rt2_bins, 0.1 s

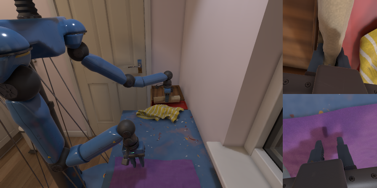R 424 -156 867, 17 0 -99, 99 0 17, 30. L 616 475 842, 0 4 -100, 0 -100 -4, 26. Base. Camera 494 -612 1504, -7 87 -48, 100 6 -5

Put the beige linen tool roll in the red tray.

0 128 128 128 128 128 128 174 128 128 128 128 128 128 190 128 128 128
